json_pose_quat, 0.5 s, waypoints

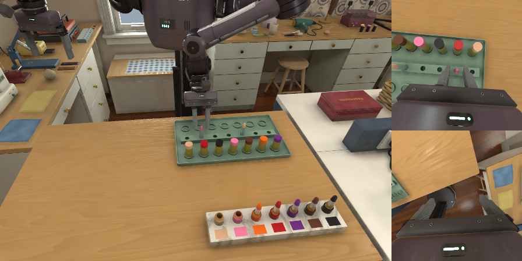R 445 -323 1184, 0 0 -100, 0 -100 0, 110. L 436 155 956, 46 14 -88, 29 -96 0, 31. Base. Camera 1072 243 1500, -74 -13 -66, -18 98 1
{"right": {"position": [0.445, -0.323, 1.184], "rotation": [0.001, -1.000, 0.000, 0.001], "gripper": 0.110}, "left": {"position": [0.436, 0.155, 0.956], "rotation": [0.036, -0.958, -0.142, -0.245], "gripper": 0.031}, "base": [0.000, 0.000, 0.000]}

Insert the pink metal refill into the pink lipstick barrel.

{"right": {"position": [0.445, -0.323, 1.183]}, "left": {"position": [0.435, 0.156, 0.937], "rotation": [0.035, -0.958, -0.142, -0.245]}}
